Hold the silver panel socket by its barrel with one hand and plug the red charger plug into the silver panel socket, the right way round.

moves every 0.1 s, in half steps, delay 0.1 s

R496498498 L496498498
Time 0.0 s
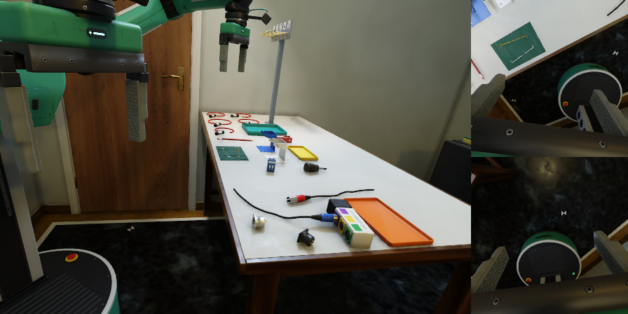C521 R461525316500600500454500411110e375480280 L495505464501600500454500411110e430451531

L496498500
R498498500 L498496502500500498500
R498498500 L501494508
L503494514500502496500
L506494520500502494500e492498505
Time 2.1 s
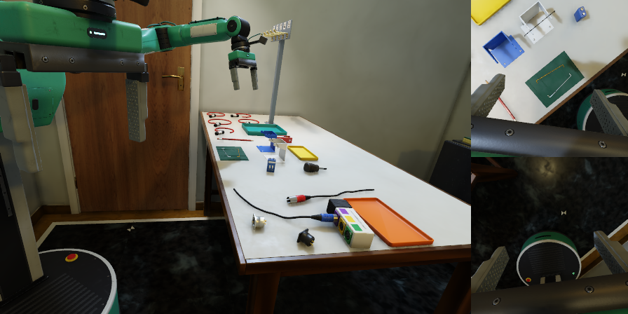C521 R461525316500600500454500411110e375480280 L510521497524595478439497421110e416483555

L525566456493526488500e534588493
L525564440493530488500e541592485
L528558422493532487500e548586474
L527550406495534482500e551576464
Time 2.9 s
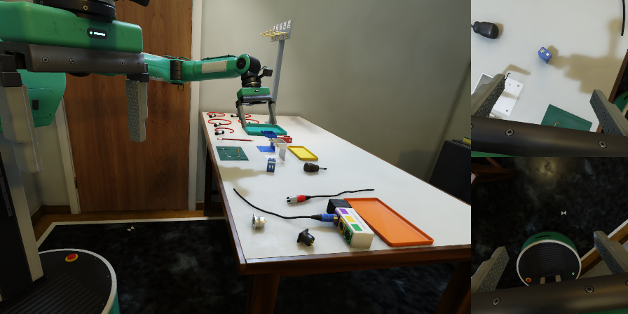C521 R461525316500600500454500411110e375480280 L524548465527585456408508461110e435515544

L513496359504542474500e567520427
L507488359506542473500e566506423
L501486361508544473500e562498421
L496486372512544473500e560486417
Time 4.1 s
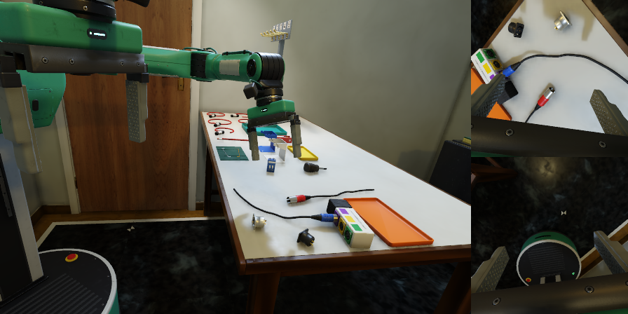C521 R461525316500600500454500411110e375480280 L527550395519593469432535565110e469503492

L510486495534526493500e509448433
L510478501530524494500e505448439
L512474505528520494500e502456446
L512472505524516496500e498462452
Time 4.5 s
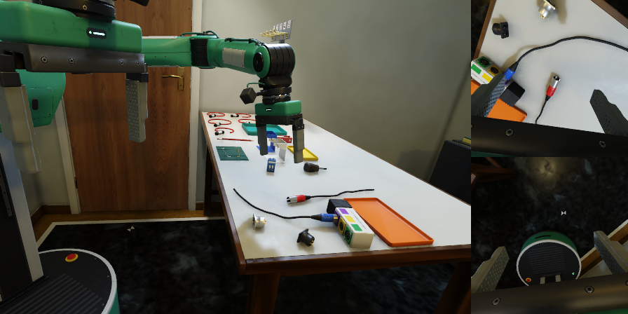C521 R461525315500600500454500411110e375481280 L529548393519598490449519584110e471490479

L510472505522514496500e497464456
L509474507518510497500e497470462
L507476508514508497500e498480470
L504478506512506497500e496482474
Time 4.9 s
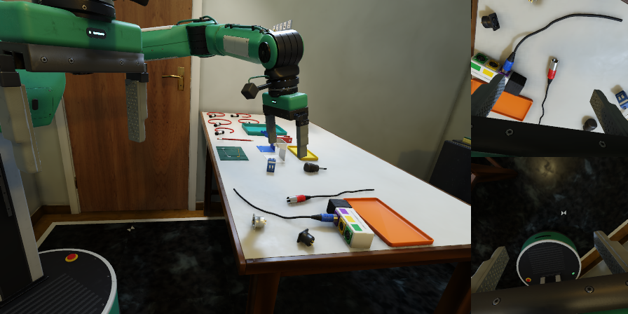C521 R461525315500600500454500411110e375480279 L532543395521598504459505591110e470482471

L504486504508504497500
L500490500
hold
L498498502
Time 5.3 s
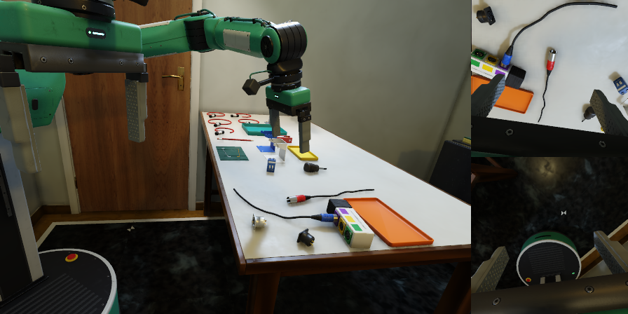C521 R461525315500600500454500411110e375480279 L533540395523597509462500593110e469479469

hold
hold
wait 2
L496496500
L494496500
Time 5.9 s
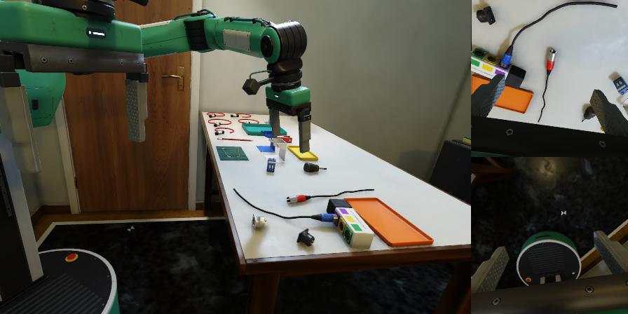C521 R461525315500600500454500411110e375480279 L533540395523597509462500593110e469479469

hold
hold
L504528506500500500460
L511562509502500500460
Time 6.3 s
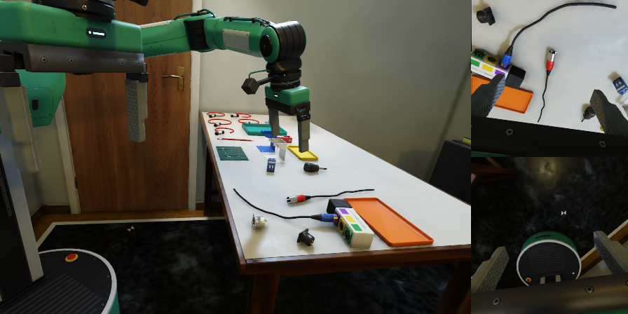C521 R461525315500600500454500411110e375480279 L533540395523597509462500593110e469479469

L513574513502500500460
L513572511500500498460e507536489
L513570511500500498467e505534488
L511570511e507542485
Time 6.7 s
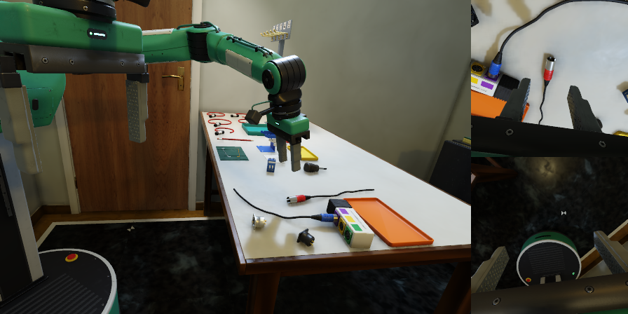C521 R461525315500600500454500411110e375481279 L536557398524597510462500593038e471486469

L511572511e507544483
L513566511e503538486
L507538508
L500510502
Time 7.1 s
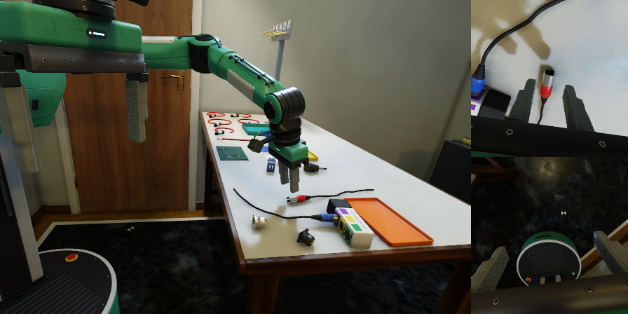C521 R461525315500600500454500411110e375481279 L539572400523597510462499593036e472494467

hold
hold
L504522504
L510546505
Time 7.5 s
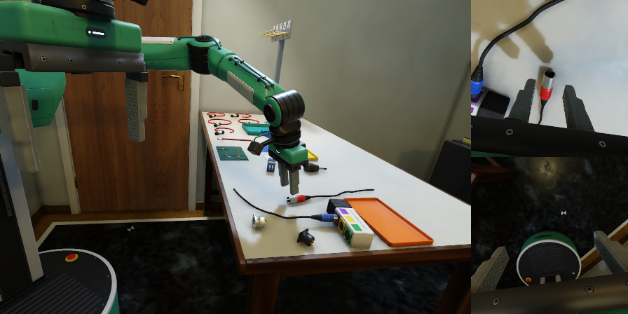C521 R460525315500600500454500411110e375481280 L540573400524597510462500593036e472495467

L508544503
L506526502500500498500
L502514502
L498508502
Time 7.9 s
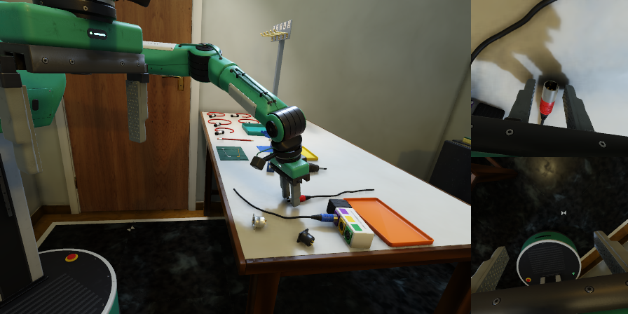C521 R461525315500600500454500411110e375481280 L542582401524597510462500593036e472501465

L498502502
hold
L498498500500500500464
hold
hold
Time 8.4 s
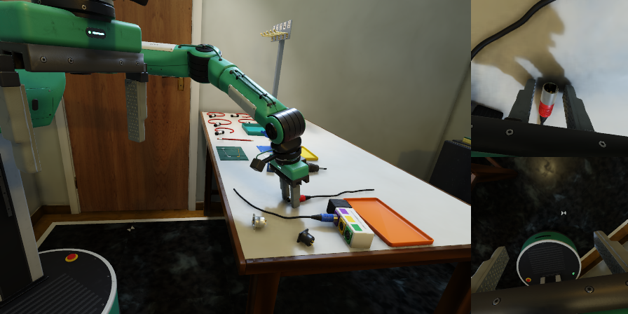C521 R461525315500600500454500411110e375481280 L542583401524597510462500593030e472501465

hold
hold
hold
L490472499500498498500
L482446495502494496500
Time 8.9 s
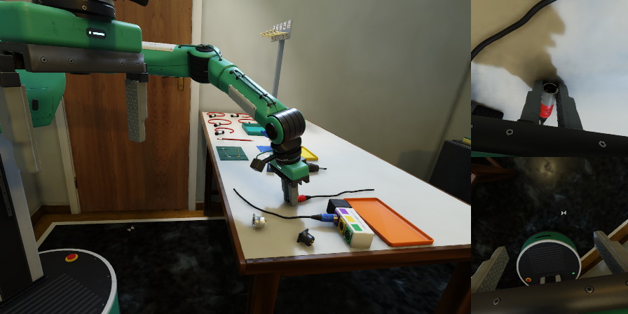C521 R461525315500600500454500411110e375481280 L542582401524596510462500592018e472501465

L469434490504488496500e498458496
L459436485504484496500
L450438482506480494500
L444442480506478494500
